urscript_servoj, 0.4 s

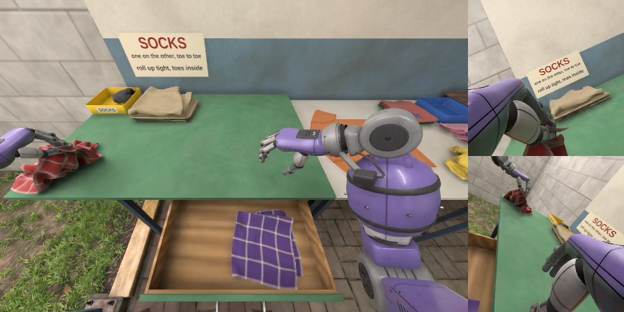R joints 47 21 0 130 64 -98 -20, 433 -108 963, 13 22 -97, 48 83 26, 51, tips 15 14 125, 21 80 125, 4 80 126, -13 81 122. L joints 63 97 -67 89 43 25 57, 509 510 952, 58 -24 -78, -80 1 -60, 0, tips 15 -41 125, 22 -51 126, 4 -47 126, -13 -47 122. Torso joints 405. Base. Head 0 48. Camera 174 0 1284, 67 0 -74, 0 -100 0
servoj([0.8263, 0.3683, -0.0003, 2.2723, 1.1186, -1.7054, -0.3501]) # right
rq_move(119) # right
set_thumb([0.015, 0.014, 0.125]) # right
set_index([0.021, 0.080, 0.125]) # right
set_middle([0.004, 0.080, 0.126]) # right
set_ring([-0.013, 0.081, 0.122]) # right
servoj([1.1017, 1.6929, -1.1616, 1.5506, 0.7564, 0.4348, 0.9935]) # left
rq_move(255) # left
set_thumb([0.015, -0.041, 0.125]) # left
set_index([0.022, -0.051, 0.126]) # left
set_middle([0.004, -0.047, 0.126]) # left
set_ring([-0.013, -0.047, 0.122]) # left
set_torso([0.405])
set_base([0.000, 0.000, 0.0000])
set_head([-0.0007, 0.8373])

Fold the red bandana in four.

servoj([0.8220, 0.3684, 0.0006, 2.2719, 1.1182, -1.7034, -0.3531]) # right
rq_move(118) # right
set_thumb([0.015, 0.014, 0.124]) # right
servoj([1.1529, 1.7344, -1.1427, 1.6241, 0.7083, 0.3528, 1.1828]) # left
set_thumb([0.021, -0.081, 0.102]) # left
set_index([0.018, -0.026, 0.113]) # left
set_middle([0.006, -0.035, 0.118]) # left
set_ring([-0.012, -0.048, 0.122]) # left
set_torso([0.406])
set_head([-0.0008, 0.8346])
